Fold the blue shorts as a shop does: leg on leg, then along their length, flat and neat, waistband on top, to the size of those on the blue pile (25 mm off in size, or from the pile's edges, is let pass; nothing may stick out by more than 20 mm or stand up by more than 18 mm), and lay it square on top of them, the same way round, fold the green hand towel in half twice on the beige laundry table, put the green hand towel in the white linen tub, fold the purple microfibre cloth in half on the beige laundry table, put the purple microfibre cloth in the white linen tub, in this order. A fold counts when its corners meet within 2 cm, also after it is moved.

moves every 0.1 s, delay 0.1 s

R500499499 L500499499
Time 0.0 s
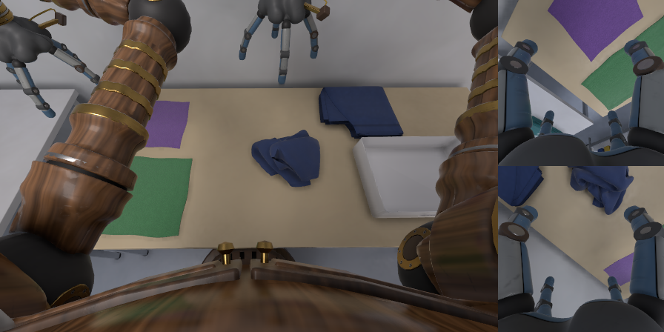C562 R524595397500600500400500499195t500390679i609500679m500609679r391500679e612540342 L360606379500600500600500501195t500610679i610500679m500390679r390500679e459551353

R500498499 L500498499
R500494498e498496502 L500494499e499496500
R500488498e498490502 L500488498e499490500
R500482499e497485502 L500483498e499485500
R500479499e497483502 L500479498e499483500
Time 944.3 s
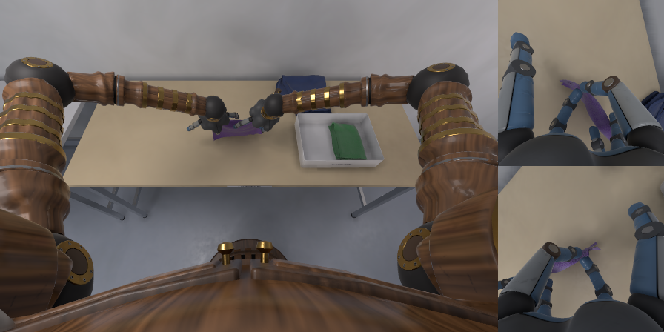C562 R514689412485585550526552419000t500489675i616500677m500509674r385500677e611583342 L460689409485585550474448581000t500510674i623500675m500491673r385500677e386576342

R501507482 L500508482
R501506482 L501507482500500500500m500510494
R500506483499500499500 L501506483498500500500t500494497
R500505484498500499500 L501505484497500499500
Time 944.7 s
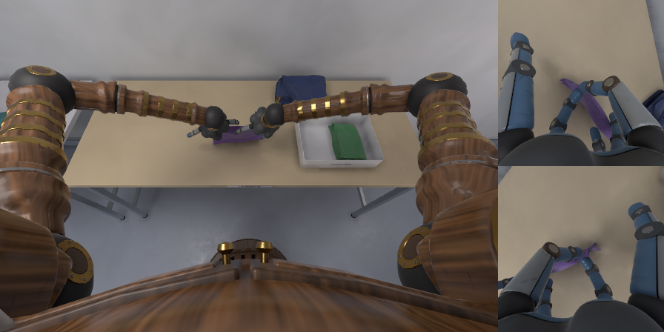C562 R514693405485585551525553419000t500489675i616500677m500509674r385500677e614587340 L460693403485585551474447581000t500511674i623500675m500492673r385500677e385580340

R500504485497500499500 L500504485497500499500
R501504486496500499500 L499504485497500499500
R500504487496500499500 L500503486496500499500e499499500
R500504487496500498500 L500504488496500499500e499499500
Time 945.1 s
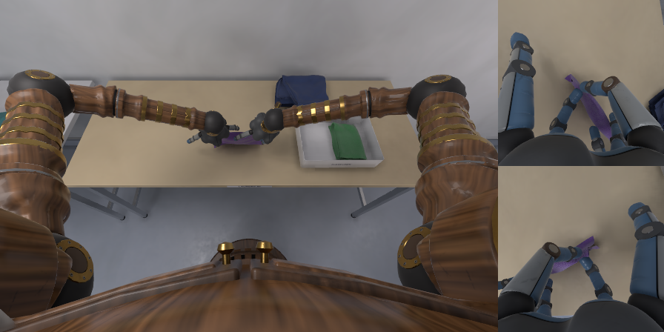C562 R514696399486587547526549417000t500489675i616500677m500509674r385500677e614588339 L460696396486587547474451583000t500510675i623500675m500492674r385500677e383581339

R500504488496500498500 L500504489496500499500e499502499
R500504489496500499500 L500504489496500499500e499502499
R500504490496500499500 L501503491496500499500e500501500
R500503492497500499500 L500503492497500499500e500500500
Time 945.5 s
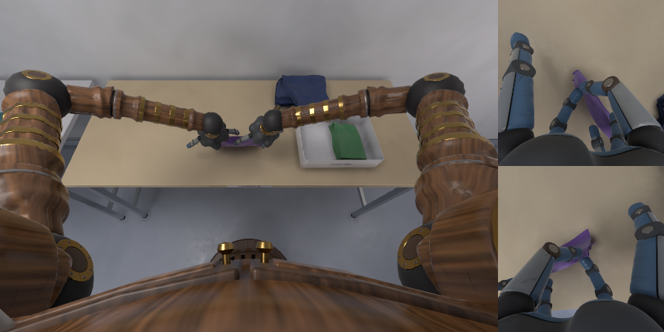C562 R514698394488590542527544414000t500489675i616500677m500509674r385500677e613587340 L460697391487590542473456586000t500510675i623500675m500492674r385500677e382581338

R500501495498500499500 L500502495498500499500
L500500498
hold
hold
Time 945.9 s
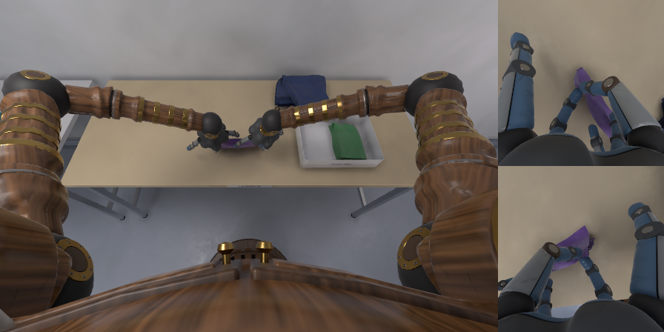C562 R514699392489591539527540413000t500489675i616500677m500509674r385500677e612586341 L460699389488592539473460587000t500510675i623500675m500492674r385500677e382581338

hold
R501500498 L500497498
R501500496 L500494498
R500500494499500500500 L501492497499500500500
R500501493498500499500 L501492496
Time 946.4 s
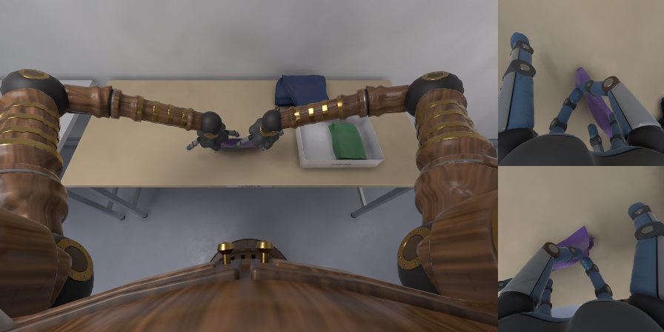C562 R514699391489592539527540413000t500489675i616500677m500509674r385500677e612587341 L460697389488592538473460587000t500510675i623500675m500492674r385500677e381580338

R500502492498500499500 L501492495499500499500
R500502492498500499500 L500493494498500499500
R500501491498500499500 L500494493498500499500
R500501491497500499500 L500495492498500499500
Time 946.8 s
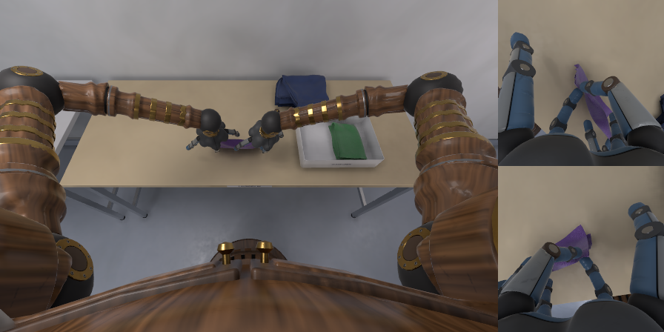C562 R514700388490593536528537412000t500489675i616500677m500509674r385500677e611586341 L460694387489593536472462588000t500510675i623500675m500492674r385500677e380578338

R500502492 L501497490498500500500
R501503492498500499500 L501498489498500500500
R501503492497500499500 L501499489498500499500
R500502493 L500499490498500499500
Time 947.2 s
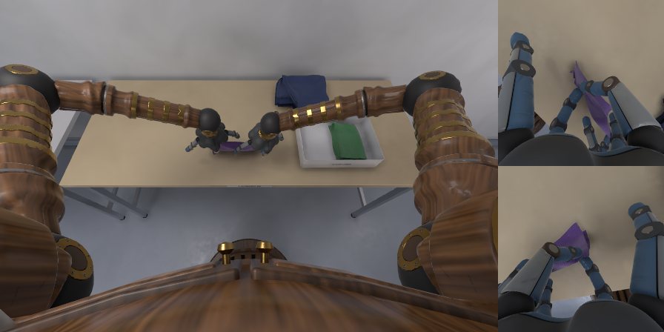C562 R514701385491594533528534410000t500489675i616500677m500509674r385500677e611587341 L460693383490594534472465589000t500510675i623500675m500492674r385500677e379577337

R500502493498500500500 L500500491498500499500
R500503493498500499500 L500501492498500500500
R500502495498501499500 L501501493498500500500
R500501496 L501501494
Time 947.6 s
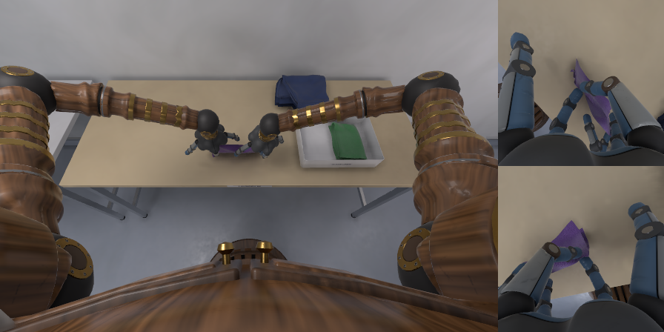C562 R514703382492595529529531409000t500489675i616500677m500509674r385500677e610587342 L460693380491595531472468590000t500510675i623500675m500492674r385500677e378577337

R500501497
hold
hold
hold
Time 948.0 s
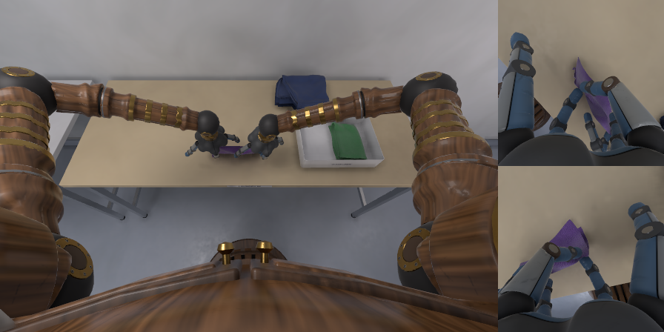C562 R514703381492596528528529409000t500489675i616500677m500509674r385500677e610587342 L461694378491595530472469591000t500510675i623500675m500492674r385500677e378577336

hold
hold
hold
L501500499
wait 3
R501499497 L500500497
R501500495499500500500 L500500494499500499500
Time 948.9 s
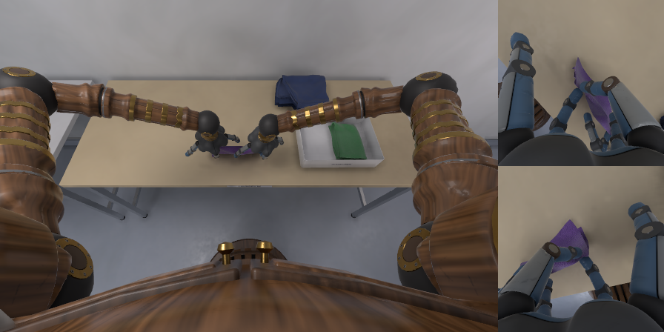C562 R514703381492596528528529409000t500489675i616500677m500509674r385500677e610587342 L461694378491595530472469591000t500510675i623500675m500492674r385500677e378577336

R500501493 L500501492
R500502492499500500500 L499502491499500500500
R500503491498500499500 L499503490498500500500
R501503491 L500503490498500499500
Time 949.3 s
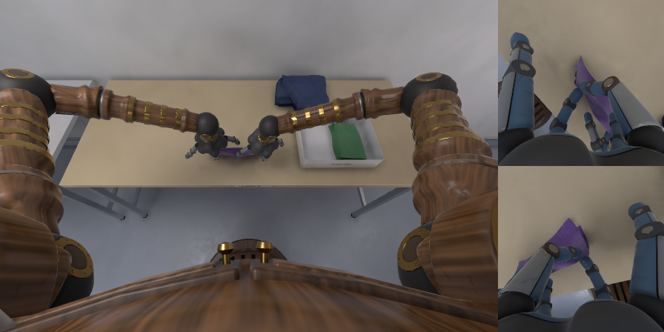C562 R514704378492596527528528408000t500489675i616500677m500509674r385500677e610588341 L461695375492596528472470591000t500510675i623500675m500492674r385500677e377578336

R501503490498500499500 L501503489498500499500
R500504490497500499500 L501504488497500499500
R500504490497499499500 L500505489497500499500
R501504490497500499500 L500505489497500499500
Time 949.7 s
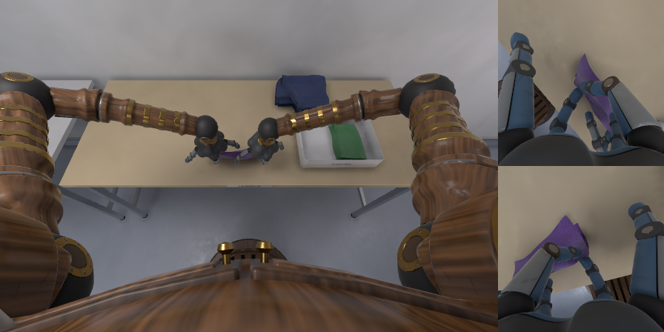C562 R514706375494597524528524407000t500489675i616500677m500509674r385500677e609589342 L461697371493597525471474592000t500510675i623500675m500492674r385500677e376579335

R500504491498500499500 L500505490497500499500
R500504492498500499500 L500506491
R500504493497500499500 L500506492498500500500
R500505493 L501505493498500500500
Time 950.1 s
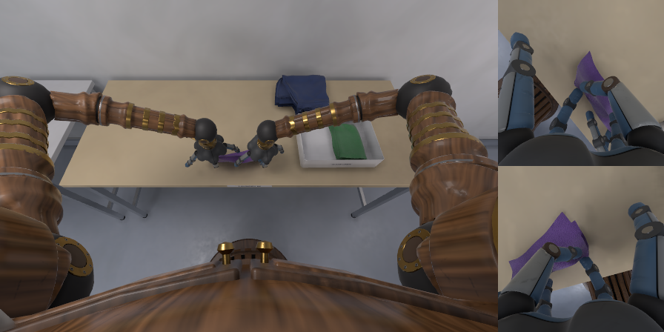C562 R514708371495598520529521407000t500489675i616500677m500509674r385500677e608590342 L460700367494598521471478593000t500510675i623500675m500492674r385500677e375581334

R500504494499500500500 L501505494498500499500
R501503496499500500500 L500504495
hold
R500500498
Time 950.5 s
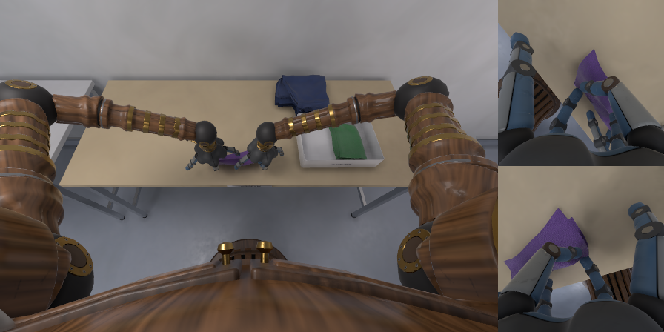C562 R514710369495598517529518406000t500489675i616500677m500509674r385500677e608591342 L461702365495598518471481594000t500510675i623500675m500492674r385500677e375583333

hold
R500499499
hold
L501500499
R500501498499500500500 L500502497499500500500
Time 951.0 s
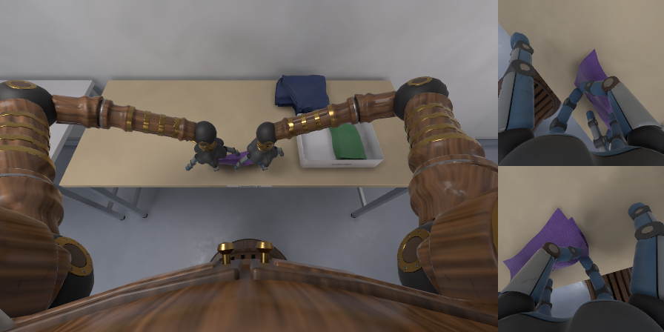C562 R514710368495598517529518406000t500489675i616500677m500509674r385500677e608591342 L461702364495598518471481594000t500510675i623500675m500492674r385500677e374583333

R500502497498500499500 L500504496
R500504496498500499500 L500505495498500499500
R500505496498500499500 L501507494497500499500
R501505495497500499500e494500503 L500508494497500499500
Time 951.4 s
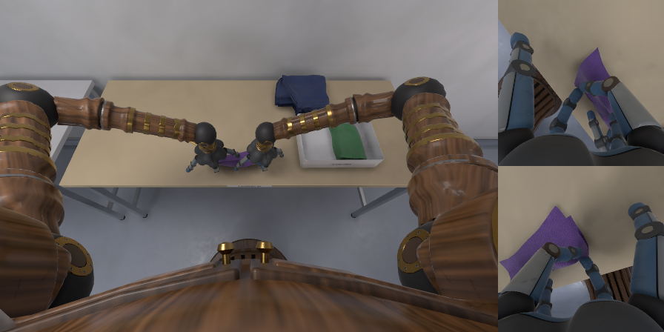C562 R514712367497599514529515406000t500489675i616500677m500509674r385500677e607591342 L460704363496599516470484594000t500510675i623500675m500492674r385500677e375584333

R501505495497500499500 L500509494497500499500
R500506496496500499500 L500509495497500499500
R500507495496500499500 L500510495496500499500
R500507496496500499500 L500510495496500498500e503503501
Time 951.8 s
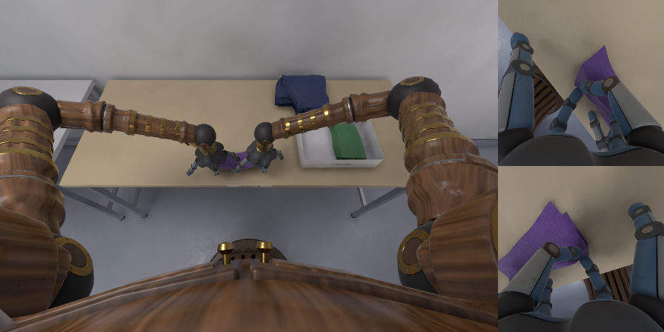C562 R514714366498600509529509405000t500489675i616500677m500509674r385500677e604591343 L461709361497599511470489595000t500510675i623500675m500492674r385500677e375586332

R501507497496500498500 L500510496496500498500e503503501
R501506497496500498500 L500509497495500499500e503506500
R500506498497500499500 L500509498495500499500e503507500
R500505498497500500500 L500507499497500498500e503504501
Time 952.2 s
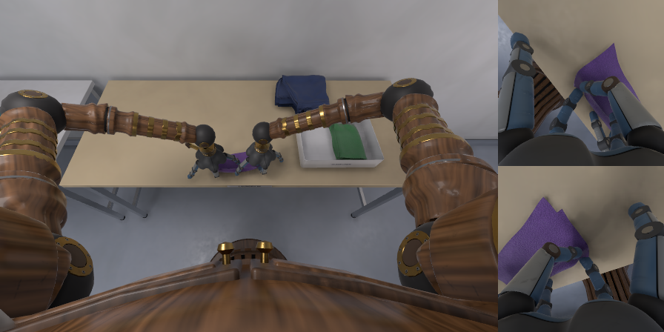C562 R514718364500600503530503404000t500489675i616500677m500509674r385500677e602593344 L460714359499600503470496595000t500510675i623500675m500492673r385500677e375589332

R501503498498500499500 L500505498497500499500e502503501
R500501498 L500502499
R500500499500500500500
hold
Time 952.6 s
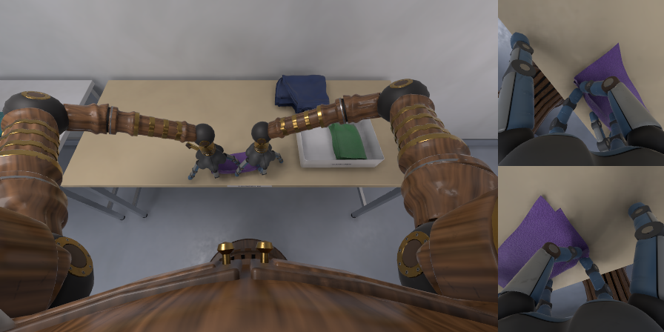C562 R514719364501600501530500404000t500489675i616500677m500509674r385500677e600594344 L460716359500600500470500595000t500510675i623500675m500492673r385500677e376590332

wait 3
R500499499
R500498499
Rr499500500
Rt500504498i508500496m500494497r492500496
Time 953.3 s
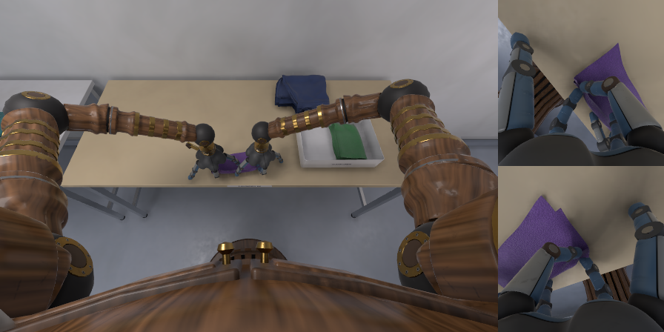C562 R514719364501600500530500404000t500489675i616500677m500509674r385500677e600594344 L460716359500600500470500595000t500510675i623500675m500492673r385500677e376590332

R501499499t500496502i520500489m500504502r483500491
R501498499t500492503i522500487m500510504r478500486
R500497498t500491503i520500487m500512505r480500486
R500497498t500492502i513500490m500510503r485500489
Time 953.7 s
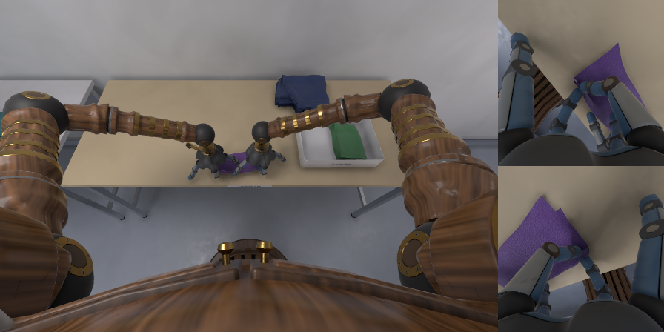C562 R514719364501600500530500404007t500486677i633500668m500512676r369500669e601594344 L460716359500600500470500595000t500510675i623500675m500492673r385500677e376590332

R500497499t500496501
R501497499t500496500m500505500
R501497498
R500497498t500495500m500505500
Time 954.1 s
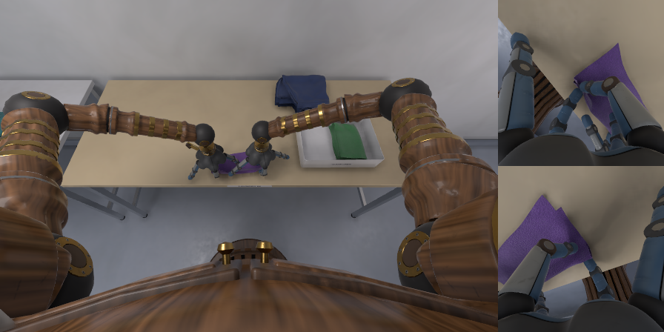C562 R514718364501600500530500404025t500478679i646500658m500522678r354500658e601593344 L460716359500600500470500595000t500510675i623500675m500492673r385500677e376590332

R500496498t500497500
R500496498t500495500m500505500
R500496499t500497500
R500496499t500496500m500505500
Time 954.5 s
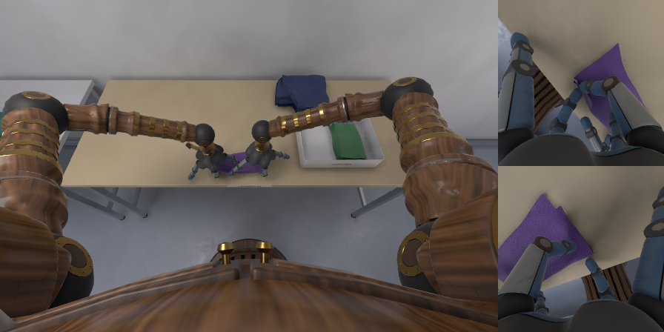C562 R514716363501600501529500404035t500473679i646500658m500527678r354500657e601593344 L460716359500600500470500595000t500510675i623500675m500492673r385500677e376590332

R501497498t500497500
R501497498t500497500
R500497498
R500497498
